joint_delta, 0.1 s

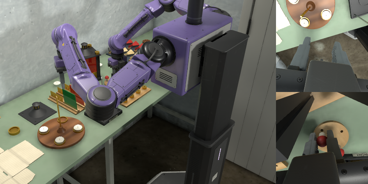R joints 101 3 49 82 -53 -62 -86, 490 3 51, 1 0 -100, 15 99 0, 21. L joints 122 107 74 129 -35 -138 51, 330 430 271, 0 0 -100, -43 -90 0, 46. Torso joints 798. Base. Camera -627 1095 986, 55 -62 -55, -74 -67 2

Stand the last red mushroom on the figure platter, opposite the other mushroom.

R492497496495494507498490 B500500500
